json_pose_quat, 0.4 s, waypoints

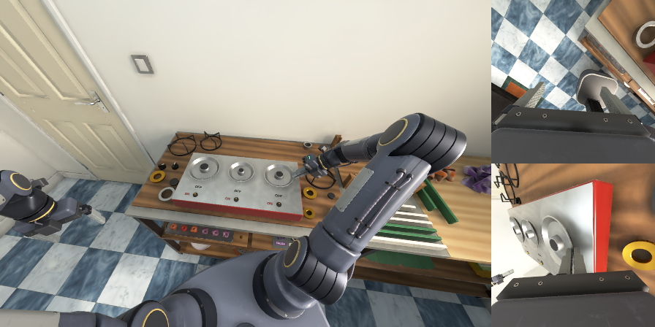R 404 -383 944, 27 63 -73, -34 -65 -68, 4. L 382 409 1028, 0 0 -100, 17 -99 0, 110. Base. Head -18 49. Camera 46 -25 1545, 62 -21 -75, -32 -95 0
{"right": {"position": [0.404, -0.383, 0.944], "rotation": [0.361, -0.906, 0.214, -0.064], "gripper": 0.004}, "left": {"position": [0.382, 0.409, 1.028], "rotation": [0.002, -0.996, -0.086, 0.001], "gripper": 0.110}, "base": [0.000, 0.000, 0.000], "head": [-0.322, 0.852]}

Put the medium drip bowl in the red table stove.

{"right": {"position": [0.404, -0.383, 0.941], "rotation": [0.361, -0.906, 0.213, -0.065], "gripper": 0.000}, "head": [-0.320, 0.851]}
